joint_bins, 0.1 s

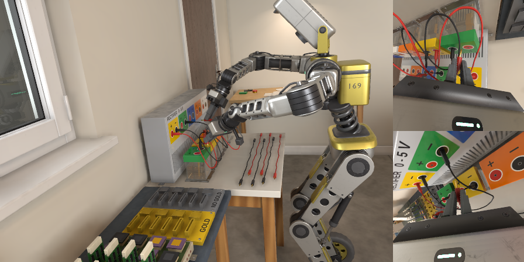R joints 99 10 -100 85 75 -55 -76, 536 92 222, 46 36 -81, -22 -84 -50, 10. L joints 92 79 -109 120 55 -26 25, 494 264 179, 71 -37 -60, 53 84 12, 10. Torso joints 371. Base. Camera 144 1418 579, 31 -91 -29, -95 -29 -11

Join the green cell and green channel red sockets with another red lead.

122 121 130 110 135 137 105 1 112 126 139 122 98 137 160 0 129 128 128 128
